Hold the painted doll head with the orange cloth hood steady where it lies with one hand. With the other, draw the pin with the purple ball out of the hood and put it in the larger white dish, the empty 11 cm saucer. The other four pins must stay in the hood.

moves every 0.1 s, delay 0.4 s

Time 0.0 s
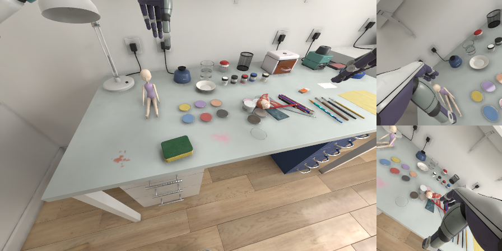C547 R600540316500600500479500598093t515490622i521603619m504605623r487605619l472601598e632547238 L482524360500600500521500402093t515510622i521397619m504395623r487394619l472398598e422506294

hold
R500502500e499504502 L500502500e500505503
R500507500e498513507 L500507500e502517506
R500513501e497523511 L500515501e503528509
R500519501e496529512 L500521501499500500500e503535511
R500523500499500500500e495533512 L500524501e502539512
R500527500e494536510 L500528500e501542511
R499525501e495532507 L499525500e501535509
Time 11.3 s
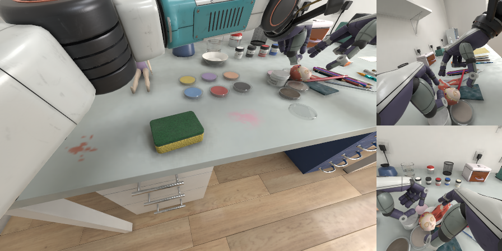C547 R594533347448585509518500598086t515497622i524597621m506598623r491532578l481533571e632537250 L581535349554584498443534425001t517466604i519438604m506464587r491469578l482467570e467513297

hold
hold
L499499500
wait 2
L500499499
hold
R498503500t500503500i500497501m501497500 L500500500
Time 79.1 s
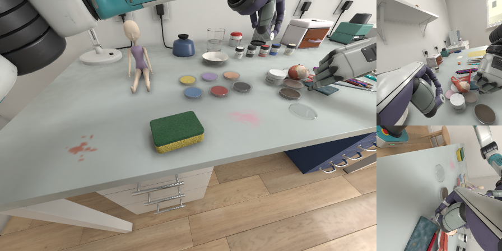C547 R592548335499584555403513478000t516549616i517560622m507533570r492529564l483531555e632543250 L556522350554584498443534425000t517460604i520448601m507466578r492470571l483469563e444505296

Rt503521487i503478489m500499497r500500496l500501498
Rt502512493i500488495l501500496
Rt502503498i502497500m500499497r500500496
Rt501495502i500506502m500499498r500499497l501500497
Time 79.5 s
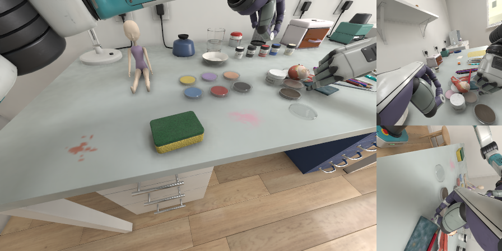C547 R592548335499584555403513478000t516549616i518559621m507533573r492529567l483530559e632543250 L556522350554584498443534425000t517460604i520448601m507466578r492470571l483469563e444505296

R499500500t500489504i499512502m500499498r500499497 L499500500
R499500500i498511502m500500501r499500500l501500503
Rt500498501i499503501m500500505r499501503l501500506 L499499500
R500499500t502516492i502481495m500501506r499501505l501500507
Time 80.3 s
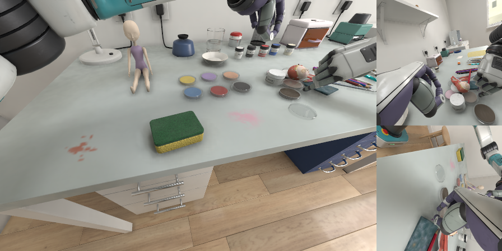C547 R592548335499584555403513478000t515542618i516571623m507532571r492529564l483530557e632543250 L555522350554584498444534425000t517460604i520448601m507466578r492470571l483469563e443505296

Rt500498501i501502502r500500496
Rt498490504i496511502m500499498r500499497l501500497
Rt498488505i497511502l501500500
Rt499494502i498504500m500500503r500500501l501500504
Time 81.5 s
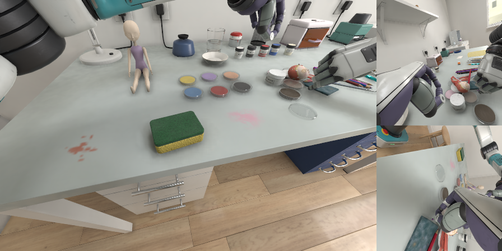C547 R593549335499584555403513478000t516551615i516558620m507533573r492529567l483531559e632543250 L556522350554584498443534425000t517460604i520448601m507466578r492470571l483469563e444505296

R500499500t499490504m500500501r499500500l501500503
R500499499t501507498i501492499m500501505r499501504l501500506
Rt504524487i504472491
Rt505531481i506465485m500500502r500501500l501500503
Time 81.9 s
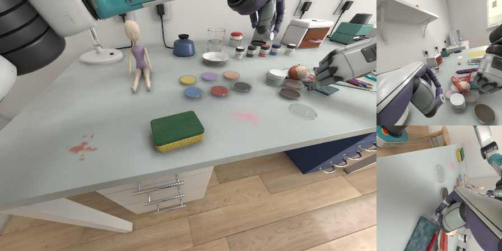C547 R593548335499584555403513478000t516550615i517561622m507533570r492529563l483531555e632543250 L556522350554584498443534425000t517460604i520448601m507466578r492470571l483469563e444505296

Rt503519488i503478489m500499497r500500496l500500498
Rt502510494i500489496l500500496
Rt502502499i502498501m500499497
Rt501493503i501507503m500499498r500499497l501500497
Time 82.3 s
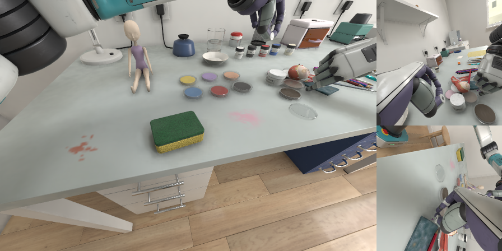C547 R593548335499584555403513478000t516550615i518559622m507533573r492529567l483531559e632543250 L556522350554584498443534425000t517460604i520448601m507466578r492470571l483469563e444506296

Rt499488505i498512502m500499498l501501499
Rt499491504i498509501m500500501r499500500l501500503
Rt499490504i499502500m499504518r499503516l499502517
Rt500495503i500499500
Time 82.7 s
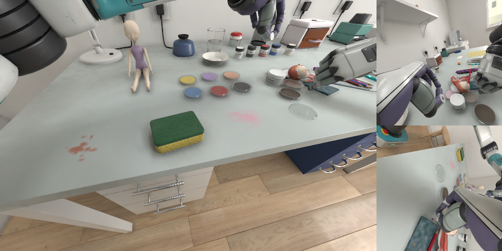C547 R593548335499584555403513478000t515552614i518560621m507533570r492529564l483531555e632543250 L556522350554584498443534425000t517460604i520448601m507466578r492470571l483469563e444506296

hold
Rt500500501i499500500
Ri499498500
Rt500502500i499497499
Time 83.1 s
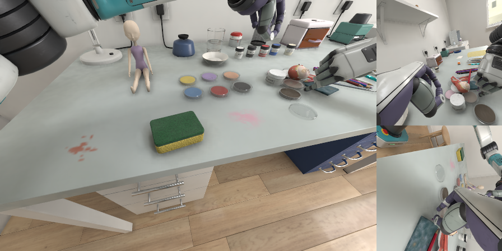C547 R593548335499584555403513478000t514541619i516569623m507532573r492529566l483530558e632543250 L556522350554584498443534425000t517460604i520448601m507466578r492470571l483469563e444506296

Ri500497499
Rt500502500i500498500
R500499499t500502500i500503500
hold
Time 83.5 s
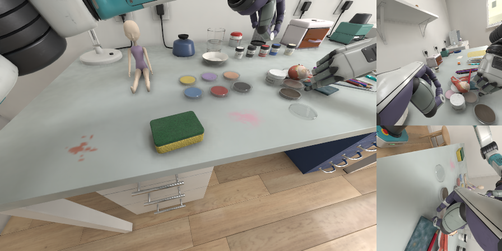C547 R593548335499584555403513478000t515538621i516568623m506536587r491532579l482532570e632543250 L556522350554584498443534425000t517460604i520448601m507466578r492470571l483469563e444506296

Rt500503500i500499500 L499499500
Rt500503500i500496499 L500499500
R499499500t500504500
Ri500498500
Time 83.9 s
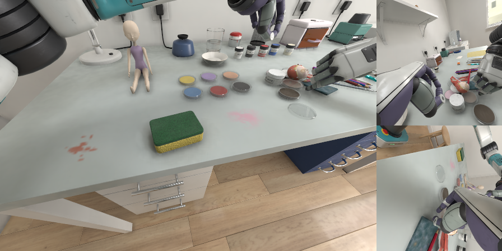C547 R593548335499584555403513478000t515539622i515566623m506536587r491532579l482532571e632543250 L556522350554584498443534425000t517460604i520448601m507466578r492470571l483469563e443506296

Ri500502501
R501500499t500504499
Ri500499500
Ri501496499
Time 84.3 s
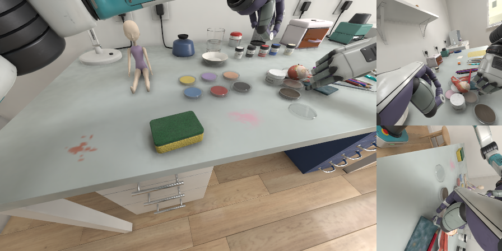C547 R592548335499584555403513478000t515540622i516563622m506537587r491532579l482532571e632543250 L555522350554584498444534425000t517460604i520448601m507466578r492470571l483469563e443506296

Ri500495499
Ri500498499
Ri499503500
hold
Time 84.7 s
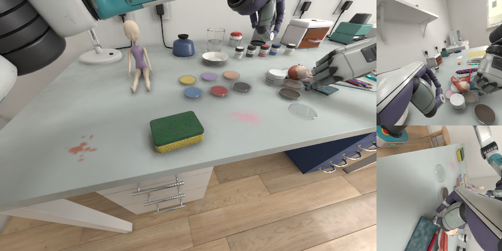C547 R592549335499584555403513478000t515540623i516565623m506537587r491532579l482532571e632543250 L556522350554584498443534425000t517460604i520448601m507466578r492470571l483469563e444506296

Rt500501499i499505501
hold
hold
Rt500501500i500499500
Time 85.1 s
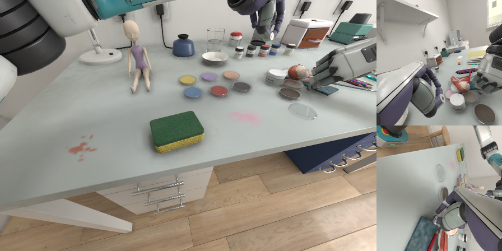C547 R593549335499584555403513478000t515541623i516561622m506537587r491532579l482532571e632543250 L556522350554584498443534425000t517460604i520448601m507466578r492470571l483469563e444506296

Rt499500500
Rt500500499i500498500 L500499499
R500499500
R500499500i500498500
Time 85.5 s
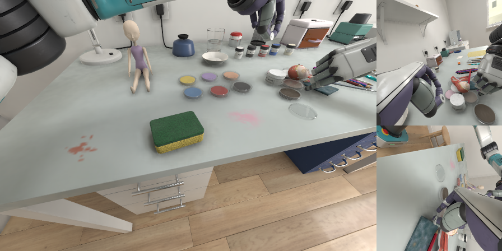C547 R593549335499584555403513478000t515540622i515566623m506537587r491532579l482532571e632543250 L556522350554584498443534425000t517460604i520448601m507466578r492470571l483469563e444506296

Rt500499500i501496499
Rt500498500i501495499
hold
Ri499503500
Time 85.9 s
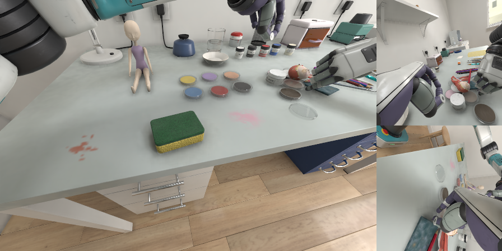C547 R593549335499584555403513478000t515539622i515565623m506536587r491532579l482532571e632543250 L556522350554584498443534425000t517460604i520448601m507466578r492470571l483469563e444506296

Rt500499500i499504501
Ri499504501
Ri500503501
Ri500499500
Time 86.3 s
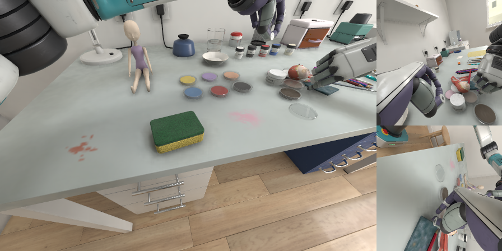C547 R593548335499584555403513478000t515538622i516560622m506536587r491532579l482532571e632543250 L556522350554584498443534425000t517460604i520448601m507466578r492470571l483469563e444506296

Rt500499500i501496499
hold
Ri500497499
Ri499503501
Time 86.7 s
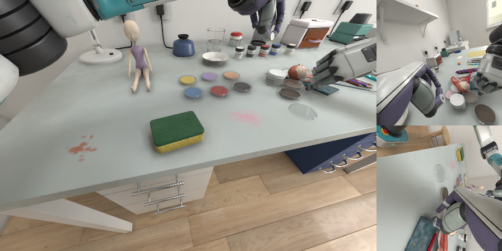C547 R593548335499584555403513478000t515537622i516565623m506536587r491532579l482532571e632543250 L556522350554584498443534425000t517460604i520448601m507466578r492470571l483469563e444506296

Rt500499500i499505501
Ri499504501
Ri500499500
Ri500496499
Ri501495499
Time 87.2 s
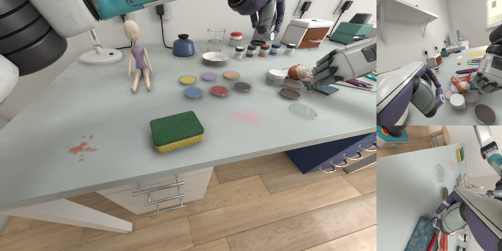C547 R593548335499584555403513478000t515536622i516562622m506536587r491532579l482532571e632543250 L556522350554584498443534425000t517460604i520448601m507466578r492470571l483469563e444506296

Rt500499500 L499499499
R499500500i499503501
R499499500i499504501
L499499500
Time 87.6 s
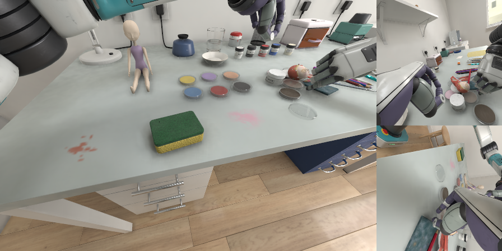C547 R593548335499584555403513478000t515535622i516562622m506536587r491532579l482532571e632543250 L556522350554584498443534425000t517460604i520448601m507466578r492470571l483469563e444506296

Ri500498500
Ri500496499
Ri501495499
R501500499t500499500
